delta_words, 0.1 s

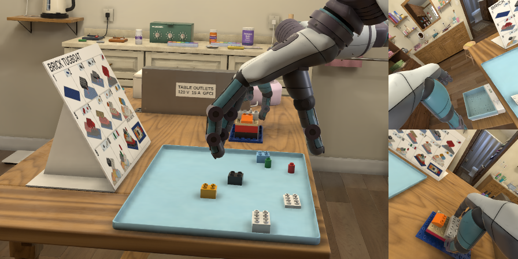R 168 370 1829, 0 100 0, -99 0 11, 39, tips 21 17 153, 21 99 154, 9 55 79. L 112 224 896, 0 100 0, 100 0 7, 119, tips 22 14 152, 30 -130 154, 6 -130 154. Base. Camera 438, 1 23 97, 100 -4 0

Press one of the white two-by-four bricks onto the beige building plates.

R up 5 open 1t500498500i500501500m500500500 L right 0 B500500500
